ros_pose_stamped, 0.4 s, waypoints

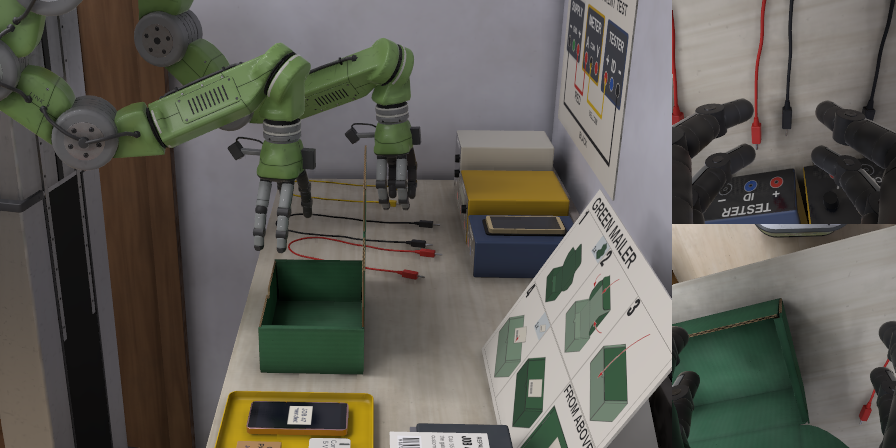R 383 -77 137, 0 0 -100, 0 100 0, 126, tips 18 -74 147, 18 74 147, -18 74 147, -18 -74 147. L 522 194 99, 10 0 -100, 1 100 0, 42, tips 18 29 147, 18 -29 147, -18 -29 147, -18 29 147. Base. Camera 814 -1406 719, -23 89 -38, 97 25 0
right_pose: {position: {x: 0.3833, y: -0.0769, z: 0.1365}, orientation: {x: 0.000, y: -1.000, z: 0.000, w: 0.001}}
right_gripper: {position: 0.1261}
right_thumb: {thumb_x: 0.0184, thumb_y: -0.0738, thumb_z: 0.1467}
right_index: {index_x: 0.0184, index_y: 0.0736, index_z: 0.1467}
right_middle: {middle_x: -0.0184, middle_y: 0.0736, middle_z: 0.1467}
right_ring: {ring_x: -0.0184, ring_y: -0.0736, ring_z: 0.1467}
left_pose: {position: {x: 0.5223, y: 0.1943, z: 0.0992}, orientation: {x: 0.006, y: 0.999, z: 0.001, w: 0.049}}
left_gripper: {position: 0.0420}
left_thumb: {thumb_x: 0.0184, thumb_y: 0.0289, thumb_z: 0.1466}
left_index: {index_x: 0.0184, index_y: -0.0290, index_z: 0.1467}
left_middle: {middle_x: -0.0184, middle_y: -0.0291, middle_z: 0.1467}
left_ring: {ring_x: -0.0184, ring_y: 0.0290, ring_z: 0.1467}
base: {forward: 0.0000, left: 0.0000, turn_left: 0.000}

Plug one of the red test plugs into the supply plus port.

right_pose: {position: {x: 0.3819, y: -0.0767, z: 0.1372}, orientation: {x: 0.000, y: -1.000, z: 0.000, w: 0.000}}
left_pose: {position: {x: 0.5209, y: 0.1944, z: 0.0999}, orientation: {x: 0.006, y: 0.999, z: 0.001, w: 0.050}}
left_gripper: {position: 0.0427}
left_thumb: {thumb_x: 0.0184, thumb_y: 0.0297, thumb_z: 0.1470}
left_index: {index_x: 0.0184, index_y: -0.0298, index_z: 0.1468}
left_middle: {middle_x: -0.0184, middle_y: -0.0298, middle_z: 0.1468}
left_ring: {ring_x: -0.0184, ring_y: 0.0298, ring_z: 0.1468}
base: {forward: 0.0252, left: -0.0037, turn_left: 0.001}
